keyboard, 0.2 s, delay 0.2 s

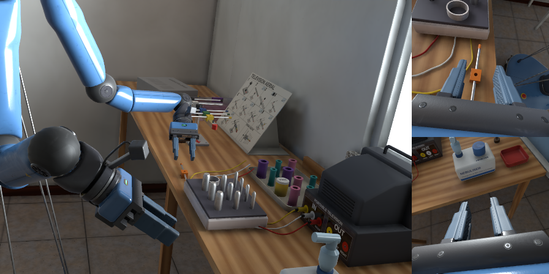R -17 384 656, 81 57 13, 16 0 -99, 34. L -7 537 1405, 15 61 -78, -98 0 -19, 46. Base. Camera 610, 4 31 95, 99 -12 0

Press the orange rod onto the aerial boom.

L> d2 f15 s3
